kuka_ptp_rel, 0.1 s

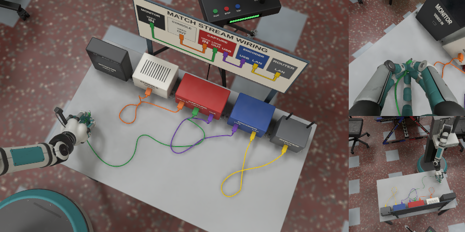R joints 27 31 122 112 27 -34, 621 -163 50, 68 12 -72, -5 -98 -22, 11, tips 0 -12 145, 12 -4 145, 7 11 145, -8 13 145, -13 -6 145. Torso joints 664. Base. Camera 399 -647 1403, 27 13 -95, 43 -90 0

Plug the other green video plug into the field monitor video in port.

PTP_REL {A1 -0.04, A2 -0.64, A3 0.07, A4 -1.09, A5 -0.20, A6 1.24}
GRIP(0.0)
